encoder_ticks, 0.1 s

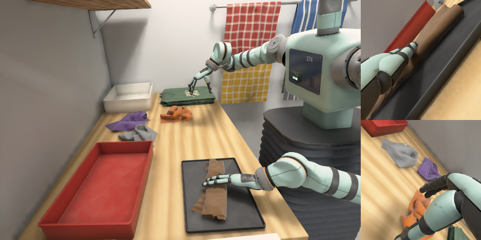R joints 44 63 -24 137 89 -119 103, 443 -223 954, 0 0 -100, 100 0 0, 78, tips 13 -6 105, 18 85 106, 3 84 105. L joints -6 30 -8 124 36 -53 20, 425 241 760, 32 -9 -94, -90 27 -33, 25, tips 47 -87 63, 22 -120 81, 3 -129 86. Torso joints 211. Base. Camera 585 715 1258, -4 -90 -43, -100 6 -5
2549,2763,1776,3602,3060,689,3218,78,13,-6,105,18,85,106,3,84,105,1985,2388,1956,3459,2453,1445,2280,25,47,-87,63,22,-120,81,3,-129,86,211,0,0,2048

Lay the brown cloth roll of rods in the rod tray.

2549,2763,1776,3602,3060,689,3218,78,13,-6,104,18,85,105,3,84,105,1995,2384,1952,3446,2446,1451,2275,24,47,-87,63,22,-118,83,3,-129,86,211,0,0,2048
